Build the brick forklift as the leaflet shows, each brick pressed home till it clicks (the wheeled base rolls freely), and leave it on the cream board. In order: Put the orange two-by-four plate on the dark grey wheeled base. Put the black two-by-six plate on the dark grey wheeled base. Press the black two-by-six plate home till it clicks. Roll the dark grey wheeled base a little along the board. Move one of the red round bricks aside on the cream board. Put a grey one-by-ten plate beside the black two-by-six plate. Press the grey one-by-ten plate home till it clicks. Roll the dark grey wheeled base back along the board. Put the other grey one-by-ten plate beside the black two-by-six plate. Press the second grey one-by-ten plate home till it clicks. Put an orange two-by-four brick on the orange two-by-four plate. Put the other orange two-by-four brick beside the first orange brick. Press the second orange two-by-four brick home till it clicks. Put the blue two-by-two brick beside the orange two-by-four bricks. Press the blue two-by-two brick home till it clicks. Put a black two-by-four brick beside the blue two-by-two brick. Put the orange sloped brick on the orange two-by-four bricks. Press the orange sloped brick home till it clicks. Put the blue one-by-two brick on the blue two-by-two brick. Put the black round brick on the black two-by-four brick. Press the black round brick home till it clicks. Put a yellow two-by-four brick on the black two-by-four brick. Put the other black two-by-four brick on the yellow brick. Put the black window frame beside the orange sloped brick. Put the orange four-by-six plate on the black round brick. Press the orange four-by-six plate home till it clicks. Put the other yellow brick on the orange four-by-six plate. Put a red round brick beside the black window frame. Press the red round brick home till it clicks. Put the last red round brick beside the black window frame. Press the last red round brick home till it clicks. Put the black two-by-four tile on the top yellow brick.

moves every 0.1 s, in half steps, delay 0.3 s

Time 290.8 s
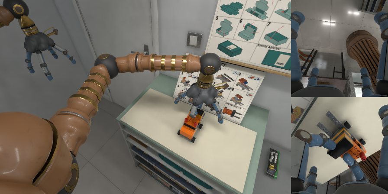C546 R554655367501600501441501419035t500473662i627500672m500527662r373500672e451589382 L364605421500600500596500528196t500610679i610500679m500390679r390500679e298554341

Ri508500494r489500491
Ri504500496r493500494
Ri502500498r496500497
Ri501500499
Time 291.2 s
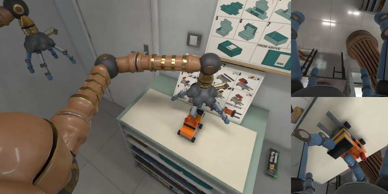C546 R554655367501600501441501419036t500472663i643500660m500528663r358500661e451589382 L364605421500600500596500528196t500610679i610500679m500390679r390500679e298554341

R499488498e500506500
R499474498
R499454496
R497434495t500497500m500503500
